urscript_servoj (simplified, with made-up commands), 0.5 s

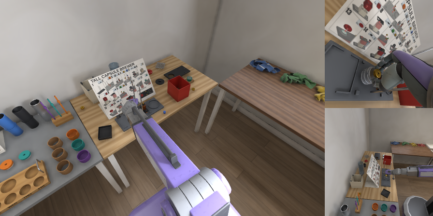R joints 3 73 82 -37 -35 30, 713 -98 75, 7 -30 -95, 96 -23 14, 26, tips 14 27 122, 24 67 123, 6 69 123, -8 28 66, -17 31 57. Torso joints 717. Base. Camera 22 128 894, 55 -36 -75, -55 -84 0
servoj([0.0496, 1.2779, 0.082, -0.6472, -0.6104, 0.5152])
rq_move(182)
set_thumb([0.014, 0.027, 0.122])
set_index([0.024, 0.067, 0.123])
set_middle([0.006, 0.069, 0.123])
set_ring([-0.008, 0.028, 0.066])
set_little([-0.017, 0.031, 0.057])
set_torso([0.717])
set_base([0.000, 0.000, 0.0000])

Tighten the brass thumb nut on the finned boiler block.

servoj([0.1129, 1.2724, 0.071, -0.3217, -0.4633, 0.0512])
rq_move(179)
set_thumb([0.015, 0.026, 0.122])
set_index([0.024, 0.069, 0.123])
set_middle([0.006, 0.068, 0.123])
set_ring([-0.008, 0.030, 0.075])
set_little([-0.018, 0.032, 0.065])
